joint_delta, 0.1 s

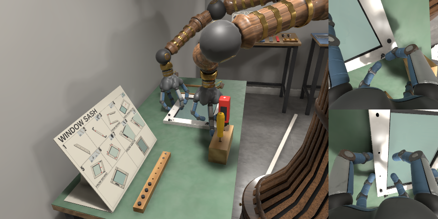R joints 20 78 -114 70 99 -70 -80, 697 -76 30, -23 3 -97, -60 78 17, 80, tips 0 -51 178, 48 0 178, 0 49 179, -50 -1 179. L joints 36 80 -122 116 65 -67 101, 512 98 45, 0 -1 -100, -97 -23 0, 22, tips 0 21 163, 146 0 158, 0 -20 163, -145 -4 159. Torso joints 468. Base. Camera 441 1147 653, 23 -86 -46, -97 -23 -6

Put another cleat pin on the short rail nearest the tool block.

R500501500501500500501499t500501500i499500500m500500500r501501500 L519470521505485463685499t500500500i499500501m500500500r500504500 T499 B500500500
